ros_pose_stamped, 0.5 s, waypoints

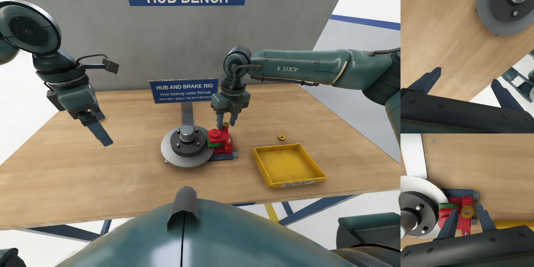R 462 -132 88, 1 0 -100, 27 -96 0, 42. L 391 229 168, 0 0 -100, -87 -50 0, 110. Base. Head -5 46. Camera 109 -7 412, 69 -6 -72, -9 -100 0
right_pose: {position: {x: 0.4619, y: -0.1320, z: 0.0876}, orientation: {x: -0.991, y: -0.135, z: -0.005, w: 0.001}}
right_gripper: {position: 0.0416}
left_pose: {position: {x: 0.3914, y: 0.2293, z: 0.1684}, orientation: {x: -0.866, y: 0.500, z: 0.002, w: 0.000}}
left_gripper: {position: 0.1100}
base: {forward: 0.0000, left: 0.0000, turn_left: 0.000}
head: {pan: -0.089, tilt: 0.803}

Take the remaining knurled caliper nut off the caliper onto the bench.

right_pose: {position: {x: 0.4620, y: -0.1317, z: 0.0866}, orientation: {x: -0.927, y: 0.375, z: -0.005, w: 0.001}}
left_pose: {position: {x: 0.3914, y: 0.2291, z: 0.1685}, orientation: {x: -0.866, y: 0.500, z: 0.002, w: 0.000}}
